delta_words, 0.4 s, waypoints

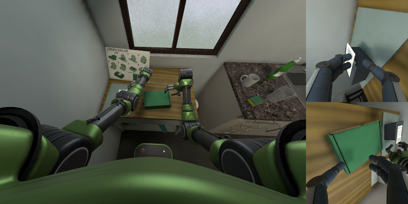R 138 723 468, -57 82 8, -81 -57 11, 57, tips 0 -38 146, 12 36 147, -12 36 147. L -204 770 537, -86 47 -23, 45 89 12, 26, tips 0 22 145, 12 -21 147, -12 -21 147. Base. Camera 864, 0 89 47, 100 0 0

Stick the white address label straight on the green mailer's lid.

R right 0 open 1t500500500i500500500m500500500 L left 15 down 2 near 3 tipaway 0 open 1t500500500i500500501m500500501 B500500500
